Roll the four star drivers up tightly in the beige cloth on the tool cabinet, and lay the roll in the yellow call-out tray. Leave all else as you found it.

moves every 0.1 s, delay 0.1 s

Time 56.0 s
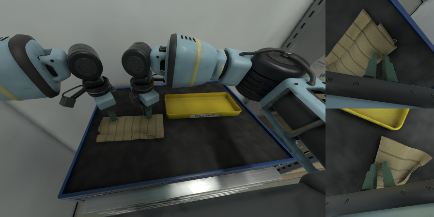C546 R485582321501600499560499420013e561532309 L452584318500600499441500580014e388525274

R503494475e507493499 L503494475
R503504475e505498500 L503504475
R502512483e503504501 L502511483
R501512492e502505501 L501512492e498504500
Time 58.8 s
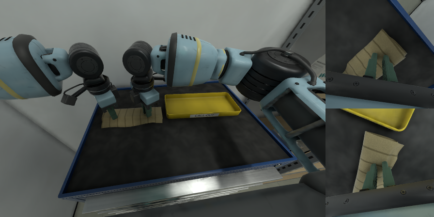C546 R484583329500600501559501420013e558533309 L451584326500600500441500580014e392527277

R496503537 L496502537e517500512
R497502532 L497503532
R499502519 L498502519
R500501507 L499500506
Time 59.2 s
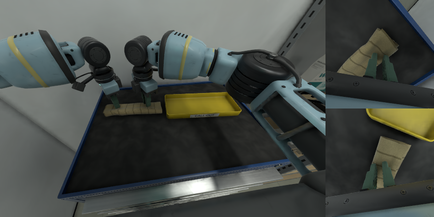C546 R482583341499600500559501420013e552534309 L449584338500600499441500580014e398528281

R501493497 L500493496
R501486490e506490499 L501486489
R502489480e510490500 L503490480
R503499473e513496501 L503499473
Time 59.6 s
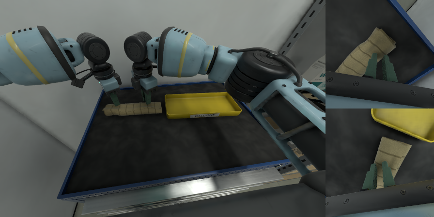C546 R483579338500600501559501420013e555531308 L450581335499600500441500580014e396526279

R503509478 L502509478
R501514488 L501513489
R500511496 L501511496
R500504502 L500504501
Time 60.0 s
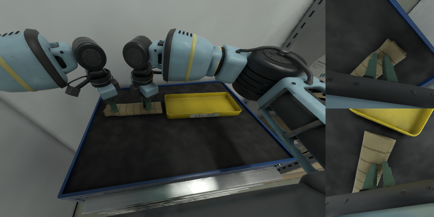C546 R483582330499600501559501420013e558533309 L451584328499600500441500581014e392527277

R499504512 L498504512
R498503524 L497504525
R497503534 L496504534e517502511
R496503538 L496503538e521501513
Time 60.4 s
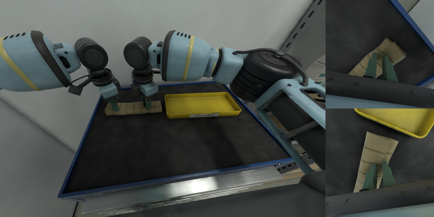C546 R483582337499600501559501420013e554534309 L450584334500600500441500580014e397528280

R496503537 L496503537
R497502532 L497502532
R499503520 L498502519
R500502507e496497498 L500501506
